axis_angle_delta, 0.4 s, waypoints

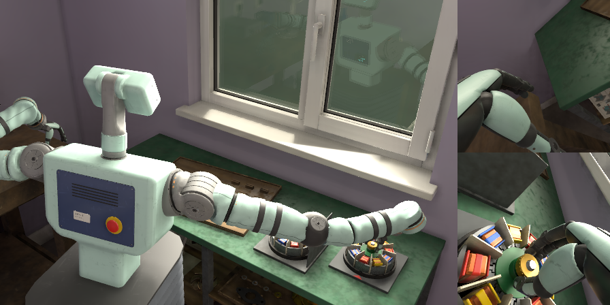R 375 -688 835, 1 0 -100, 75 66 1, 28, tips 13 19 104, 20 59 105, 5 59 105. L 358 456 970, 0 0 -100, -100 0 0, 81, tips 13 10 103, 18 -89 104, 3 -90 105. Base. Camera -833 -640 1782, 82 29 -49, 34 -94 1

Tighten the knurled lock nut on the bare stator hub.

right position: -0.1 0.0 0.1; rotation: -0.21 0.33 0.92 2.2; gripper: 1.3; thumb: 0.1 1.4 -0.4; index: -0.1 -0.6 -0.2; middle: 0.0 -0.9 -0.3
left position: -0.1 0.1 0.0; rotation: -0.95 -0.32 0.02 0.1
base: 0.0 0.0 0.0
